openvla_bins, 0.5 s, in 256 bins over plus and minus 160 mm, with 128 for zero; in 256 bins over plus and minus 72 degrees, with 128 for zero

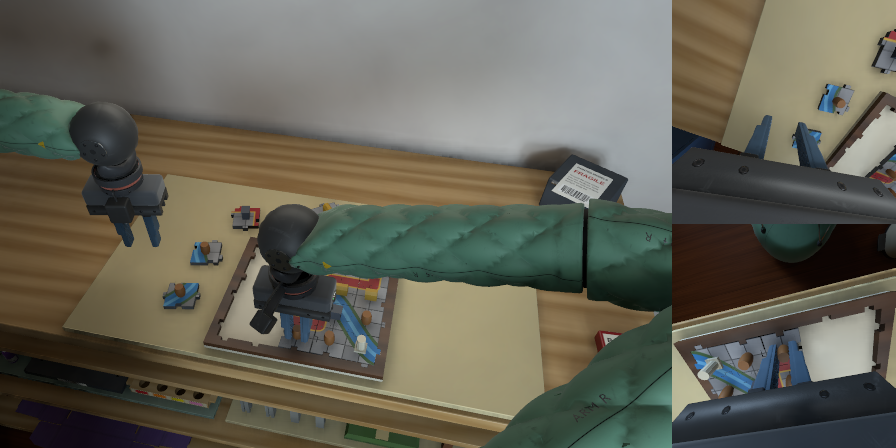R -60 167 816, -2 71 70, -98 -16 13, 15. L -324 23 876, -1 71 70, 100 1 1, 34. Camera 733, 2 -71 -70

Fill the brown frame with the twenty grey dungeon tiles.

129 128 128 128 128 128 69 128 128 128 128 128 128 79
